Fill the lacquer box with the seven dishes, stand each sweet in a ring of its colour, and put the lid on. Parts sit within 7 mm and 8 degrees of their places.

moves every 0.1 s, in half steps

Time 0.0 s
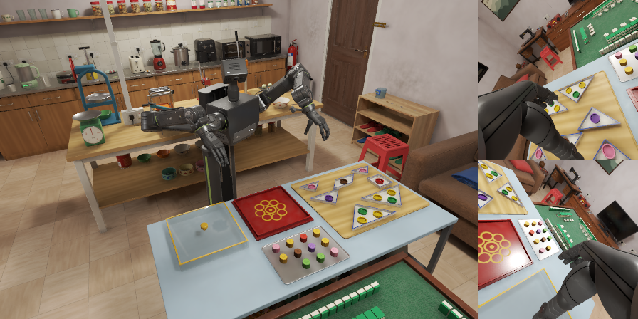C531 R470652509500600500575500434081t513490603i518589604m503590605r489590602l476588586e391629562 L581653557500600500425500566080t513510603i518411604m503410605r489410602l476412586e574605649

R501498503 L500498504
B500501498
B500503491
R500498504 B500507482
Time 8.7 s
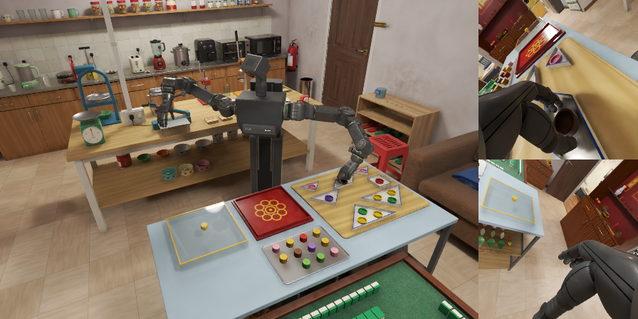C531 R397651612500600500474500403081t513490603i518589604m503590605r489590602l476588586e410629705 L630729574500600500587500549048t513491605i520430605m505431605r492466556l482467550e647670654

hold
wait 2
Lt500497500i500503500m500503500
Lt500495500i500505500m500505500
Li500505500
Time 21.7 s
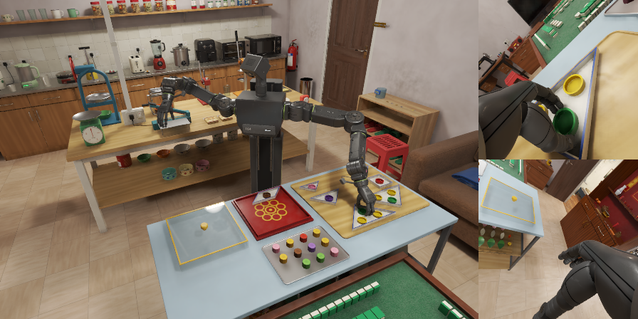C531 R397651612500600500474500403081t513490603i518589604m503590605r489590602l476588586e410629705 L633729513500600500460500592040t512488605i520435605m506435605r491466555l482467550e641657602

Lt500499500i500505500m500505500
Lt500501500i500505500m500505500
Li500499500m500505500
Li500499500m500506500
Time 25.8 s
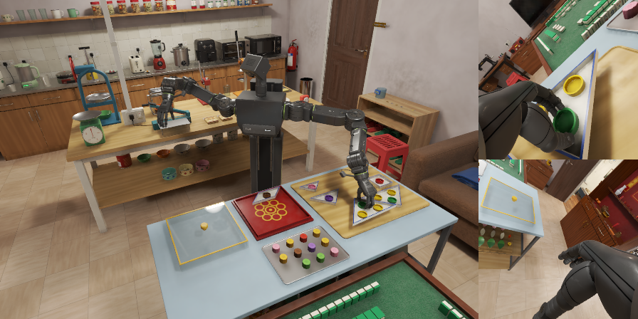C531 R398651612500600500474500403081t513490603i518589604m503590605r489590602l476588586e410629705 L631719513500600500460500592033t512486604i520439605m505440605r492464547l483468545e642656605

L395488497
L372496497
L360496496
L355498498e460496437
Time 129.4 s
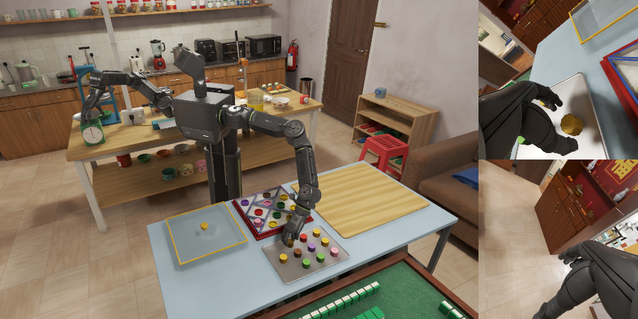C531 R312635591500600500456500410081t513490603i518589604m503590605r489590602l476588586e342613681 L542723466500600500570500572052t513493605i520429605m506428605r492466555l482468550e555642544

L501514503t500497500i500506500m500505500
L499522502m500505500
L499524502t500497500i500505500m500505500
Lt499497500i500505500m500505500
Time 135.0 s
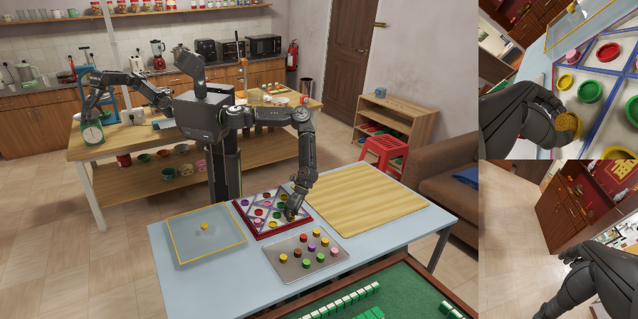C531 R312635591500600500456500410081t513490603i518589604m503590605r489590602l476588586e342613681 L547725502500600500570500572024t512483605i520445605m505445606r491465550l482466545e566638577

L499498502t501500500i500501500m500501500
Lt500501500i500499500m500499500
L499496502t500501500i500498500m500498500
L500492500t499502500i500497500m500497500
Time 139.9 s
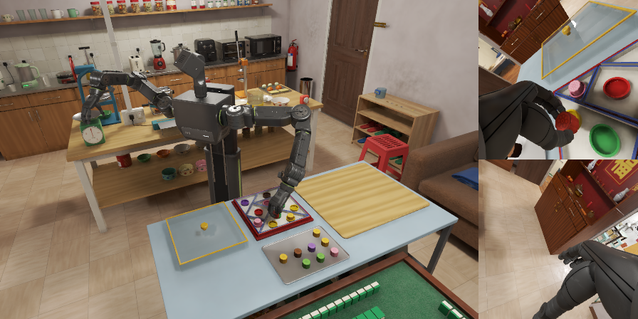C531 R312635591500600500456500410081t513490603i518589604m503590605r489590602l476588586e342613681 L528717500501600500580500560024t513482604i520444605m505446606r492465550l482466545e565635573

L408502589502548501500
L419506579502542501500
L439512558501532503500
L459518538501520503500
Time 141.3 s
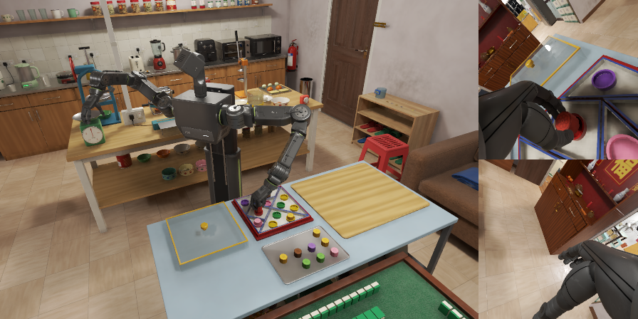C531 R312635591500600500456500410081t513490603i518589604m503590605r489590602l476588586e342612681 L512721515500600500593500536024t513482604i520444605m505446606r492465550l482466545e565635572

L500522500
L500522500
hold
hold
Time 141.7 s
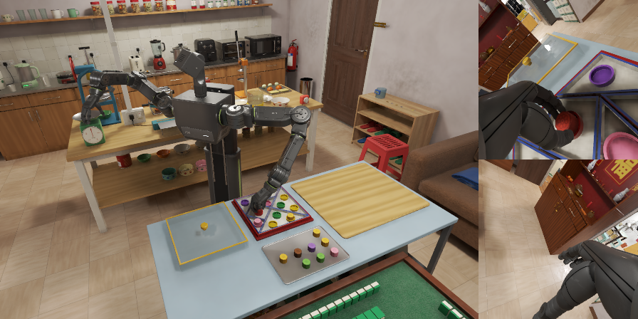C531 R312635591500600500456500410081t513490603i518589604m503590605r489590602l476588586e342612681 L512725515500600500593500536024t513482604i520444605m505446606r492465550l482466545e565636570

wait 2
Lt500495499m500502499
Lt500498500i500501500m500501500
Lt500501500i500499500m500499500
L500498500t500501500i500498500m500499500
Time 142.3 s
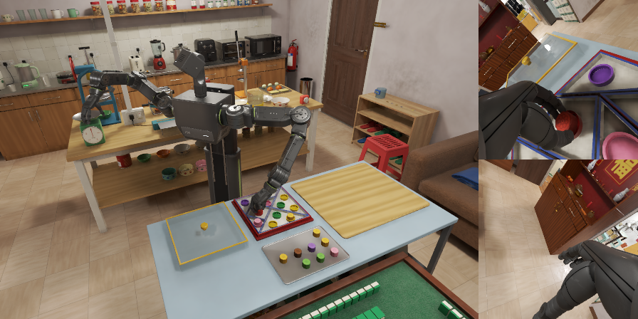C531 R312635591500600500456500410081t513490603i518589604m503590605r489590602l476588586e342612681 L512725515500600500593500536025t513483604i520443605m505445606r492465550l482466545e565636570

L500494500t500502500i500498500m500498500
L502486501t500502500i500497500m500497500
L506474499t500505500i500494500m500493500r500500501l500500501
L516466494500496500500t500510500i500489500m500486500r500501502l500501502
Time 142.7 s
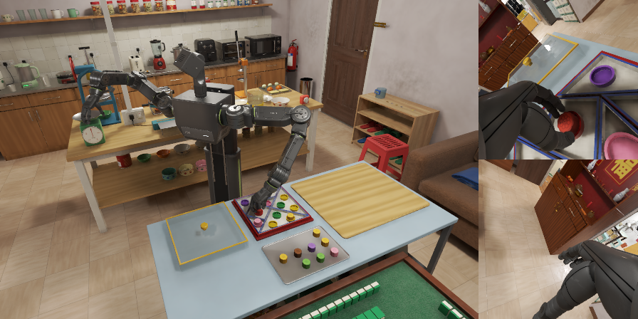C531 R312635591500600500456500410081t513490603i518589604m503590605r489590602l476588586e342612681 L512723514500600500593500536032t513485604i520439605m505441606r492465550l482466545e565636571

L540470478500486500500t500509500i500489500m500487499r500501504
L568480460500474500500t500505500r500501504l501501502
L596490442500464500500l501501502
L617496432500456500500l500500501
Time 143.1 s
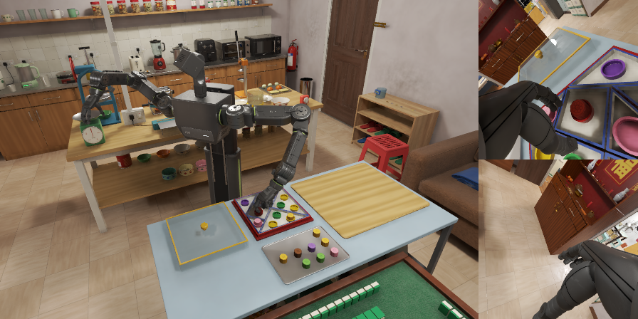C531 R312635591500600500456500410081t513490603i518589604m503590605r489590602l476588586e342612681 L521719510500600500589500546052t513493604i520429605m506429605r492466554l482468548e566635575

L628498425500452500500r500500501l500500501
L632500423500450500500l500500501
L635498422499450497500
L636500420499450497500
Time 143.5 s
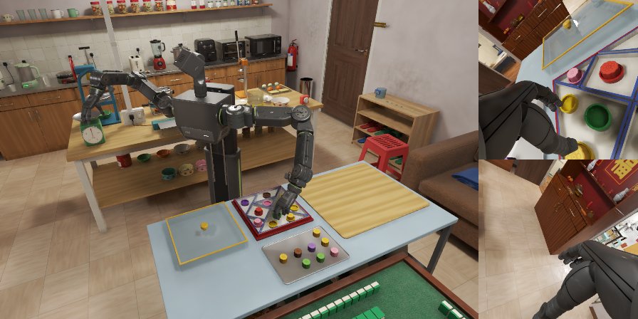C531 R312635591500600500456500410081t513490603i518589604m503590605r489590602l476588586e342612681 L541719498499600501574500567052t513493604i520429605m506428605r492466555l482468549e566637574

L636502420499448497500l500499501
L633508421498450499500
L624516427498452499500
L609522437499458497500
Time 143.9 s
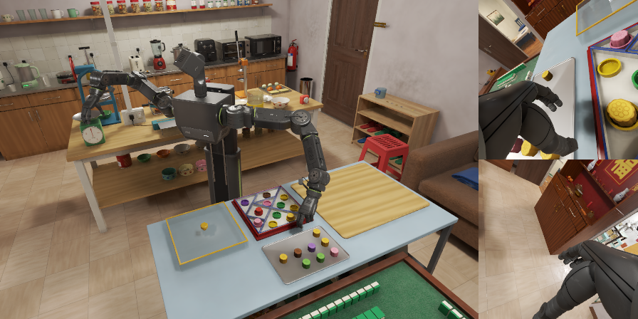C531 R312635591500600500456500410081t513490603i518589604m503590605r489590602l476588586e342612681 L561720486499600501554500584052t513493604i520429605m506428605r492466555l482467550e564640566

L582520453499470497500
L553514469499480497500
L527508484
hold
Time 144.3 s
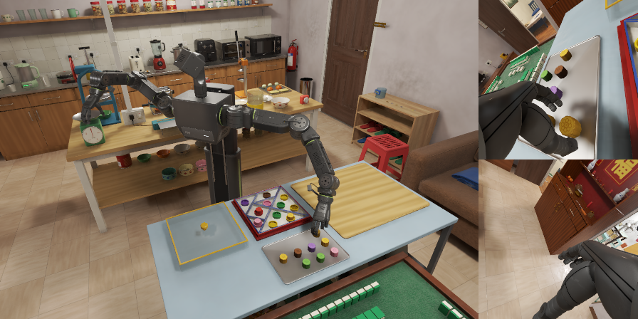C531 R312635591500600500456500410081t513490603i518589604m503590605r489590602l476588586e342612681 L572723480499600501542500591052t513493604i520429605m506428605r492466555l482467550e562642559

hold
hold
hold
L502506501t500495500i500505500m500505500
L502512501
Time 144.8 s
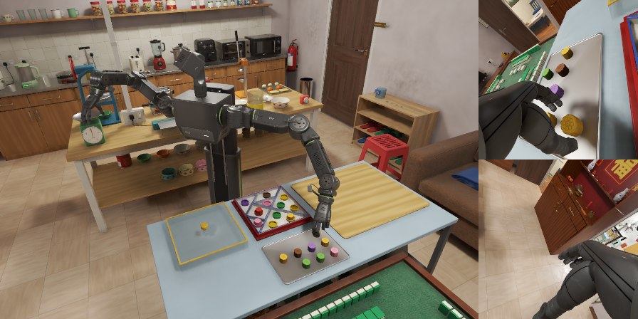C531 R312635591500600500456500410081t513490603i518589604m503590605r489590602l476588586e342612681 L572724479499600500541500591050t513492604i520430605m506429605r492466555l482467550e562642558

L502520501t500495500i500505500m500505500
L501522503t500496500i500505500m500505500
L499518502t499496500i500505500m500505500
L499510502t499496500i500505500m500505500
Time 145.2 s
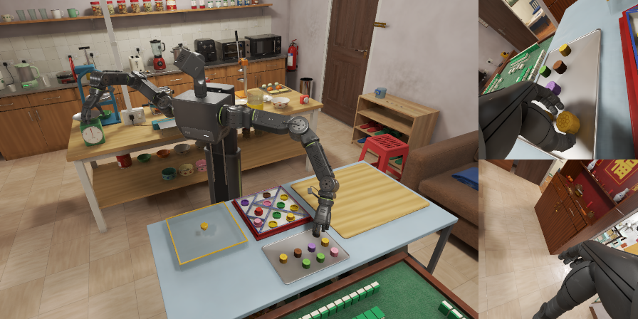C531 R312635591500600500456500410081t513490603i518589604m503590605r489590602l476588586e342612681 L573727479499600500541500591037t513487605i520436605m505436605r492466555l482467550e561643556

Lt500496500i500505500m500505500
Lt500496500i500505500m500505500
Lt500496500i500505500m500504500
Lt500496500i500506500m500504500
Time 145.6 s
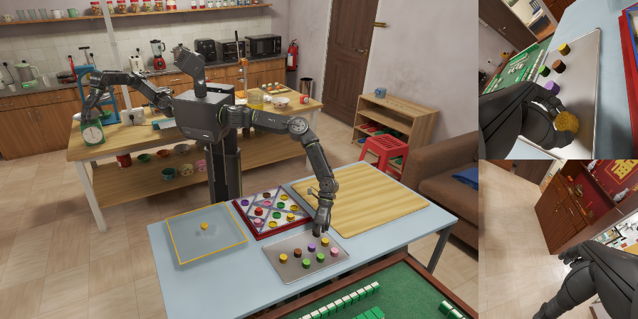C531 R312635591500600500456500410081t513490603i518589604m503590605r489590602l476588586e342612681 L573728479499600500541500591027t513482605i520442606m505442605r492466555l482467550e561643556

Lt500500499i500501500m500504500
Lm500505501
Lt500497500i500503499m499500500
L499492502t501492499i500505499m500500499r500500499l500500499
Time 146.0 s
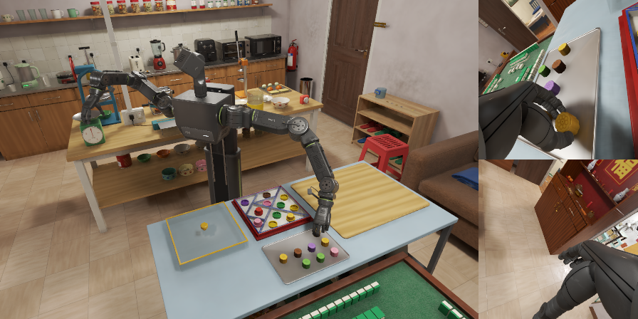C531 R312635591500600500456500410081t513490603i518589604m503590605r489590602l476588586e342612681 L573728479500600500541500591026t512483604i520444606m505445606r492466555l482467550e561643556

L499484502r500500497l500500498
L499464502t500494499m500501499
L499448502m500502499l500500498
L497442508498502499500r500499498l500500498
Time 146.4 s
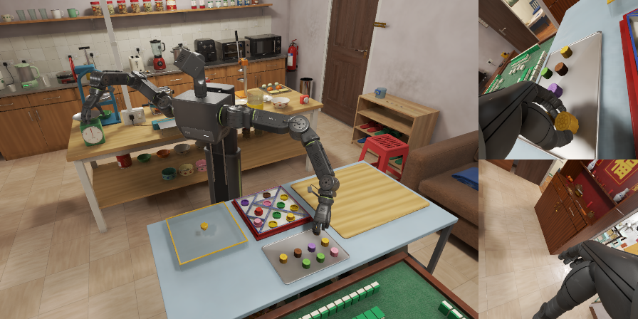C531 R312635591500600500456500410081t513490603i518589604m503590605r489590602l476588586e342612681 L573724479500600500541500591025t512482604i521444606m505444605r492466553l482467548e562642558

L494448517498506499500
L482464543498514499500
L471480572500526500500
L457492601500536500500t502494499
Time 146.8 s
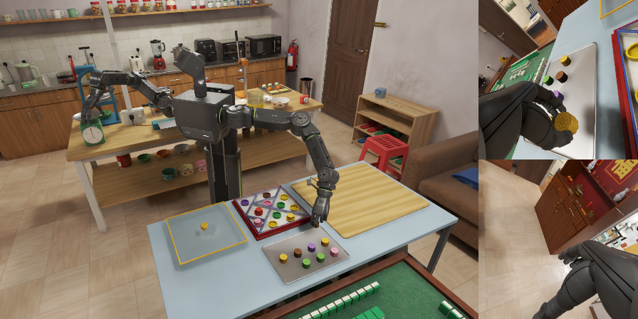C531 R312635591500600500456500410081t513490603i518589604m503590605r489590602l476588586e342612681 L570717484500600500546500589025t512482604i521444606m505444605r492465551l482467547e564640567

L449496622502544501500i499505499r500500499l501499499
L443498634502548501500t502493499
L442498641501550503500t501493499
L442500641501552503500r500500499l500500499
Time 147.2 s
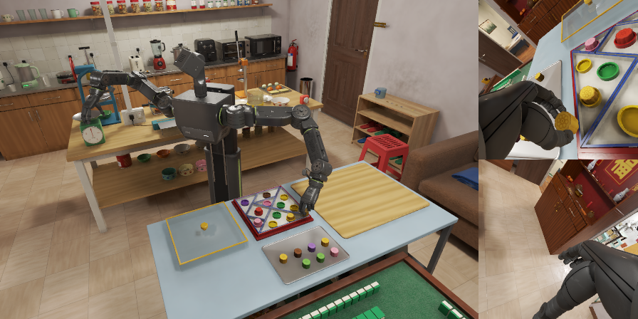C531 R312635591500600500456500410081t513490603i518589604m503590605r489590602l476588586e342612681 L562717504501600500566500575024t513482604i520444606m505444605r492465550l482466546e566638583

L439500641501552503500
L439500641502552501500
L440500639502550501500
L445502628502546501500
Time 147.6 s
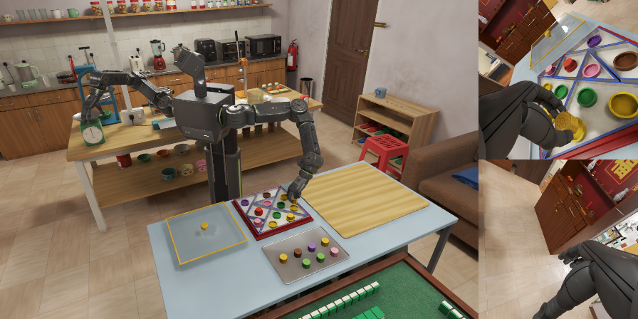C531 R312635591500600500456500410081t513490603i518589604m503590605r489590602l476588586e342612681 L553717525501600500584499554024t513481604i520444606m505444605r492465550l482466545e565636599

L451506614501542503500
L464514583501532503500
L475520555501520503500
L486520529
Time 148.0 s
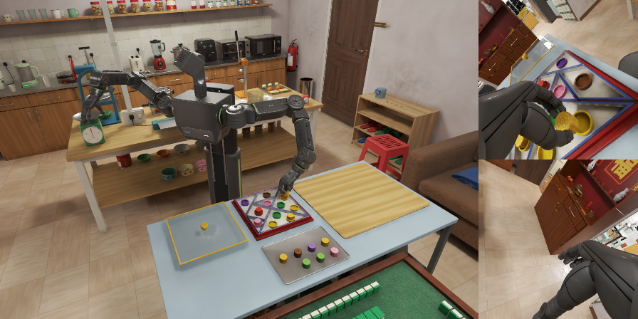C531 R312635592500600500456500410081t513490603i518589604m503590605r489590602l476588586e342612681 L547718540501600499593500538024t513481604i520444606m505444605r492465550l482466545e563635608

L492516512502504501500
L498510503502502501500
hold
hold
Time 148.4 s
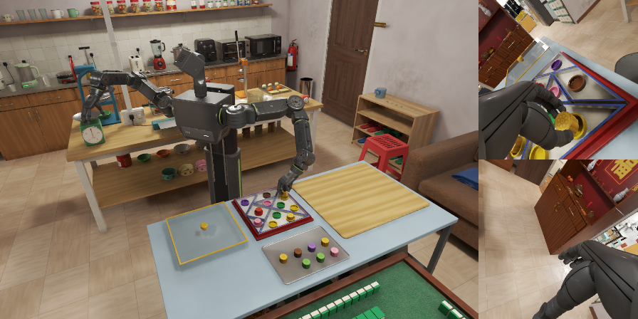C531 R312635591500600500456500410081t513490603i518589604m503590605r489590602l476588586e342612681 L546720542500600500593500536024t513481604i520444606m505444605r492465550l482466545e563636608

hold
L497502501
L496506500
L494514498
L497520498
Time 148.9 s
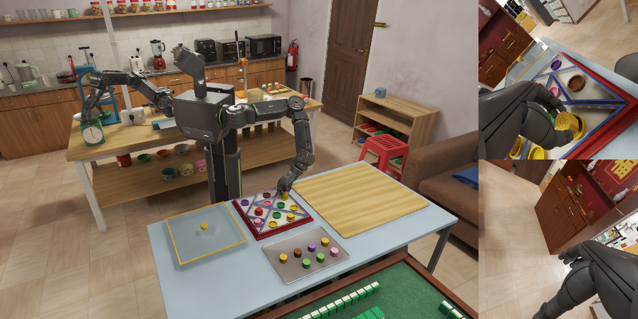C531 R312635591500600500456500410081t513490603i518589604m503590605r489590602l476588586e342612681 L545721542500600500593500536024t513481604i520444606m505444605r492465550l482466545e563636608

L498524499
L500522500
L500516500
hold
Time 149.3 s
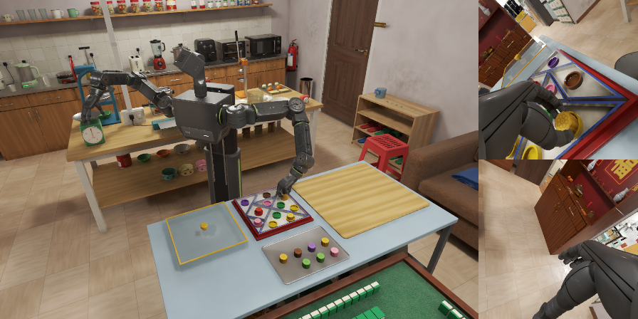C531 R312635591500600500456500410081t513490603i518589604m503590605r489590602l476588586e342612681 L545725542500600500593500536024t513481604i520444606m505444605r492465550l482466545e563638607

L500504500
hold
hold
hold
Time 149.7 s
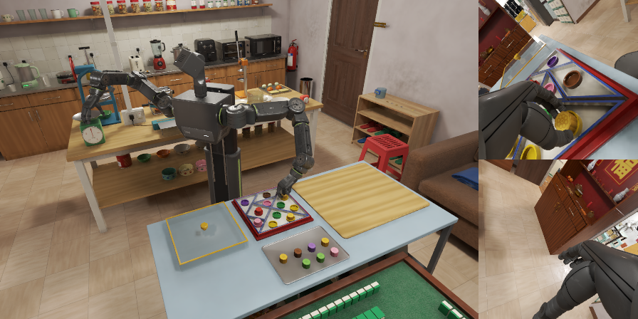C531 R312635591500600500456500410081t513490603i518589604m503590605r489590602l476588586e342612681 L545725542500600500593500536024t513481604i520444606m505444605r492465550l482466545e563638606

Lt500497500i499503500m500501500
L500498500t501500500i500500501m500501500
Lt500501500i500499500m500499500
L500498500t500501500i500498500m500498500
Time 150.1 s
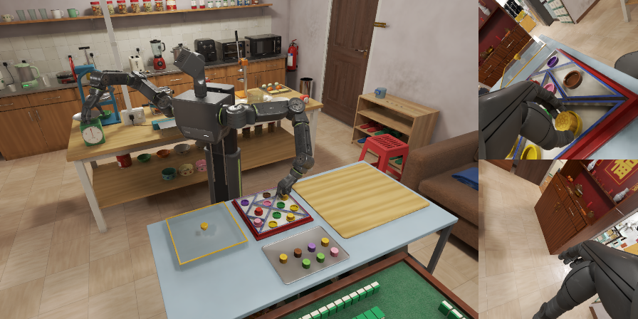C531 R312635591500600500456500410081t513490603i518589604m503590605r489590602l476588586e342612681 L545725542500600500593500536026t513483605i520443606m505444605r492465550l482466545e563638606

L500494500t500502500i500498499m500497500
L501488498t500503500i500497500m500497500
L503474495500498500500t500508500i500489499m500491500r500500502l500500501
L506466487500494500500t500510500i500487499m500487500r500502503l500500502
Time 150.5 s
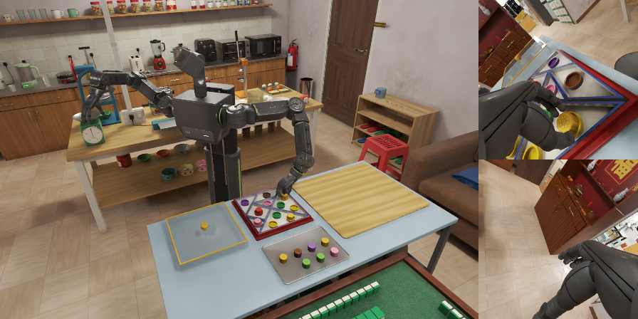C531 R312635591500600500456500410081t513490603i518589604m503590605r489590602l476588586e342612681 L545723542500600500593500536035t513486605i520438606m505439605r492465550l482466545e563637607

L514468466500484500500t500507500l500500503
L522480443500474500500t500503500r500501503
L534490420500464500500
L541496403500456500500l500500501
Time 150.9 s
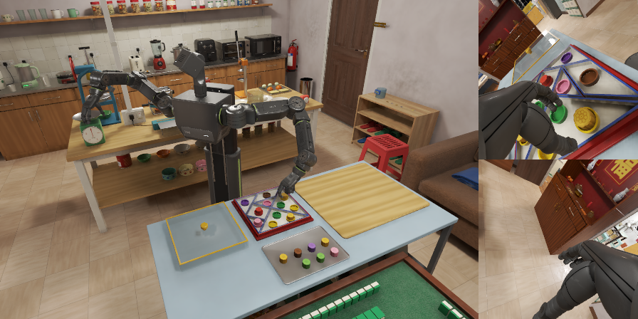C531 R312635592500600500456500410081t513490603i518589604m503590605r489590602l476588586e342612681 L548719535500600500589500546052t513493605i520428605m505429605r492467554l482466548e564636604

L546498394500452500500r500499502l500501502
L546500390500450500500
L546500390498448499500
L546500390498448499500
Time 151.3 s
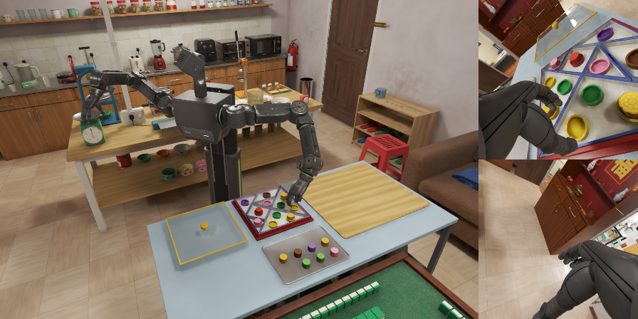C531 R312635591500600500456500410081t513490603i518589604m503590605r489590602l476588586e342612681 L556719518499600501574500568052t513493605i520428605m505428605r492466556l482467550e566638594

L547500388498448499500
L547498388498448499500
L547498388498448499500
L547498388498448499500
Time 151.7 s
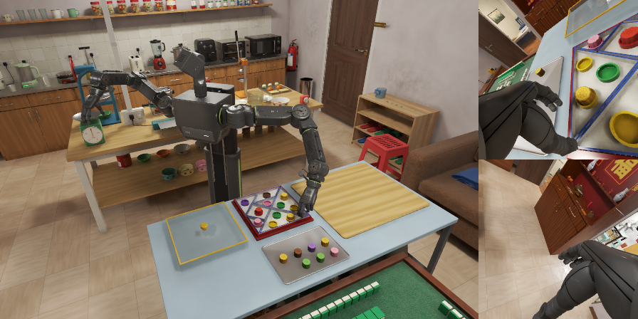C531 R312635591500600500456500410081t513490603i518589604m503590605r489590602l476588586e342612681 L563719501499600501552500585052t513493605i520428605m505428605r492466556l482467550e566639582

L547500388499448497500
L546500390499448497500
L546502390499448497500
L547506392498448499500
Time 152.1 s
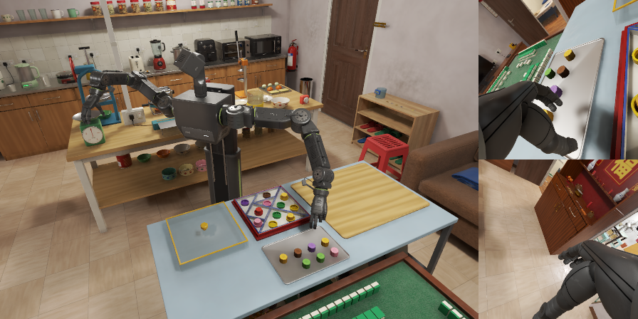C531 R312635591500600500456500410081t513490603i518589604m503590605r489590602l476588586e342612681 L571719483499600501527499596052t513493605i520428605m505428605r492466556l482467550e564638567

L544514397498452499500
L540522411499458497500
L530522434498468496500
L520516458498480496500
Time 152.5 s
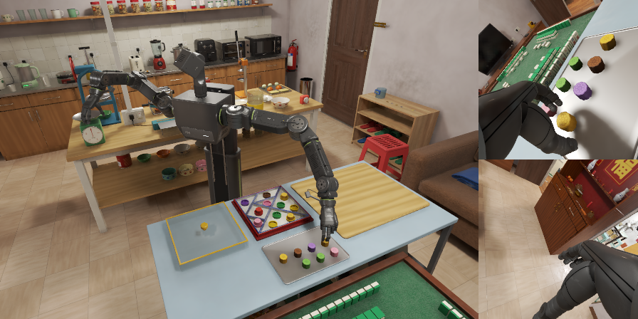C531 R312635591500600500456500410081t513490603i518589604m503590605r489590602l476588586e342612681 L577722469499600501503499600052t513493605i520428605m505428605r492466556l482467550e559641552

L511510479
hold
hold
L502500501500498500500
